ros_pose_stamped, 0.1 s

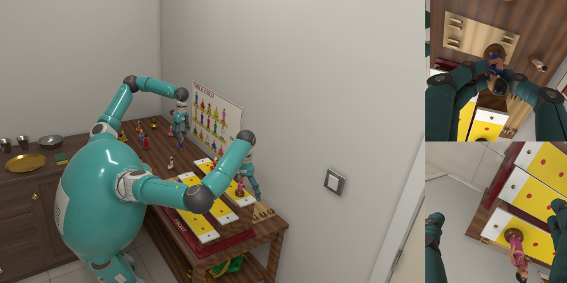R 402 -417 1139, 1 0 -100, -53 85 -1, 126, tips 0 -75 145, 12 75 146, -12 74 146. L 430 151 1126, 1 0 -100, 97 24 1, 10, tips 0 14 145, 12 -14 146, -12 -13 147. Base. Camera -300 -1257 1907, 49 74 -45, 85 -53 5
right_pose: {position: {x: 0.4021, y: -0.4174, z: 1.1392}, orientation: {x: -0.274, y: 0.962, z: -0.002, w: 0.006}}
right_gripper: {position: 0.1261}
right_thumb: {thumb_x: 0.0000, thumb_y: -0.0752, thumb_z: 0.1453}
right_index: {index_x: 0.0115, index_y: 0.0746, index_z: 0.1464}
right_middle: {middle_x: -0.0115, middle_y: 0.0743, middle_z: 0.1465}
left_pose: {position: {x: 0.4298, y: 0.1505, z: 1.1264}, orientation: {x: 0.615, y: 0.789, z: 0.003, w: 0.001}}
left_gripper: {position: 0.0100}
left_thumb: {thumb_x: 0.0000, thumb_y: 0.0137, thumb_z: 0.1455}
left_index: {index_x: 0.0115, index_y: -0.0138, index_z: 0.1465}
left_middle: {middle_x: -0.0115, middle_y: -0.0131, middle_z: 0.1468}
base: {forward: 0.0000, left: 0.0000, turn_left: 0.000}

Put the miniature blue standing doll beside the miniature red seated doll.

right_pose: {position: {x: 0.4019, y: -0.4176, z: 1.1392}, orientation: {x: -0.274, y: 0.962, z: -0.002, w: 0.006}}
right_thumb: {thumb_x: 0.0000, thumb_y: -0.0759, thumb_z: 0.1448}
right_index: {index_x: 0.0115, index_y: 0.0745, index_z: 0.1465}
right_middle: {middle_x: -0.0115, middle_y: 0.0742, middle_z: 0.1465}
left_pose: {position: {x: 0.4269, y: 0.0989, z: 1.1443}, orientation: {x: 0.612, y: 0.791, z: 0.004, w: 0.005}}
left_gripper: {position: 0.0000}
left_thumb: {thumb_x: 0.0000, thumb_y: 0.0028, thumb_z: 0.1412}
left_index: {index_x: 0.0115, index_y: -0.0062, index_z: 0.1438}
left_middle: {middle_x: -0.0115, middle_y: -0.0044, middle_z: 0.1435}
base: {forward: 0.0000, left: -0.0001, turn_left: 0.000}
